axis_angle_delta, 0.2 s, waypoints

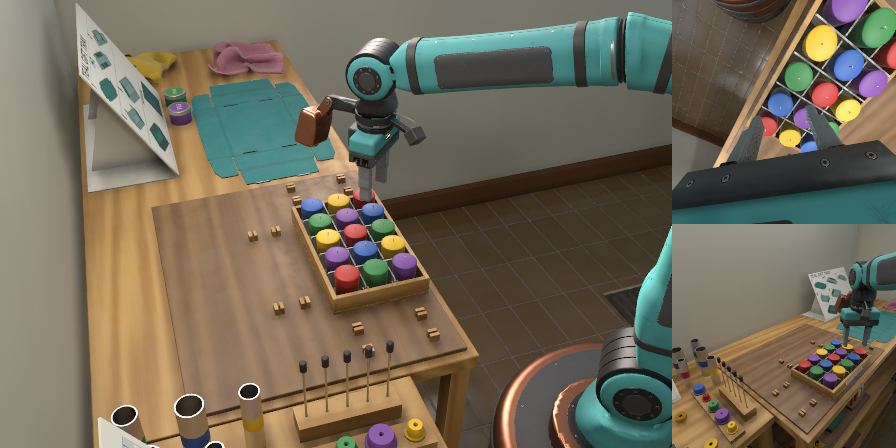R 558 -169 125, 0 0 -100, 39 92 0, 57. Camera 538 885 827, 7 -80 -60, -100 -8 -1

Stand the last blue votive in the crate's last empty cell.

position: 0.1 2.8 5.9; rotation: -0.35 0.21 -0.91 0.3
